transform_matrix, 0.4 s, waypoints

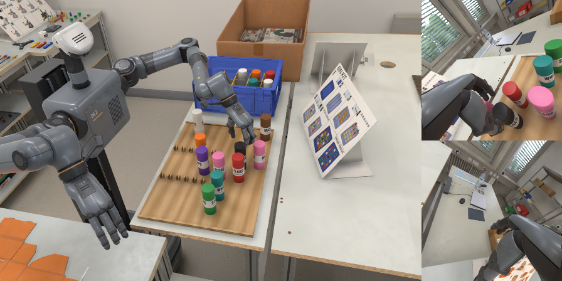R 481 -479 1228, -1 1 -100, 87 -49 -1, 96, tips 17 -13 122, 29 106 123, 6 107 125, -18 107 121. L 628 103 1059, 1 0 -100, -91 41 -1, 55, tips 16 -11 123, 27 -82 124, 6 -82 125, -13 -40 66. Camera 957 -864 1895, -33 70 -63, 93 36 -8
right matrix: 0.491 0.871 -0.006 0.481 0.871 -0.491 0.005 -0.479 0.002 -0.007 -1.000 1.228; gripper: 0.096; thumb: 0.017 -0.013 0.122; index: 0.029 0.106 0.123; middle: 0.006 0.107 0.125; ring: -0.018 0.107 0.121
left matrix: -0.414 -0.910 0.009 0.628 -0.910 0.414 0.002 0.103 -0.006 -0.008 -1.000 1.059; gripper: 0.055; thumb: 0.016 -0.011 0.123; index: 0.027 -0.082 0.124; middle: 0.006 -0.082 0.125; ring: -0.013 -0.040 0.066

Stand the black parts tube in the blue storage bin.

right matrix: 0.491 0.871 -0.005 0.481 0.871 -0.491 0.005 -0.479 0.002 -0.007 -1.000 1.228
left matrix: -0.414 -0.910 0.002 0.628 -0.910 0.414 -0.002 0.103 0.001 -0.002 -1.000 1.019; thumb: 0.016 -0.010 0.123; index: 0.027 -0.081 0.125; ring: -0.013 -0.040 0.067
